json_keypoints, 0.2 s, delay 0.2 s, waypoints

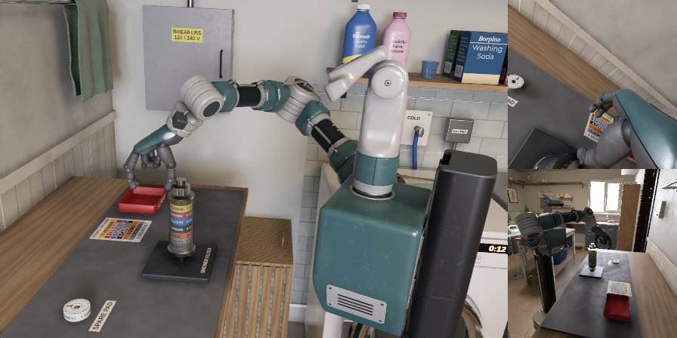R 513 51 206, -1 1 -100, 94 35 0, 59, tips 14 13 124, 24 87 125, 6 87 125, -10 41 66, -22 39 59. Base. Camera -74 754 580, 41 -84 -34, -89 -45 5
{"arm": {"points": [513.5, 50.4, 326.5, 475.8, 37.3, 206.6, 549.9, 65.4, 206.4], "thumb": [13.7, 13.0, 124.2], "index": [23.5, 87.4, 125.2], "middle": [6.0, 87.0, 125.4], "ring": [-9.8, 40.5, 66.3], "little": [-21.7, 39.4, 59.2]}, "base": [0.0, 0.0, 0.000]}

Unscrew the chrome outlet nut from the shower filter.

{"arm": {"points": [494.3, 54.5, 326.1, 453.7, 40.7, 206.1, 534.1, 70.3, 206.1], "thumb": [18.8, 5.4, 124.2], "index": [23.3, 87.1, 125.2], "middle": [5.9, 86.5, 125.4], "ring": [-9.9, 40.7, 66.0], "little": [-21.5, 39.4, 59.2]}, "base": [0.0, 0.2, 0.001]}
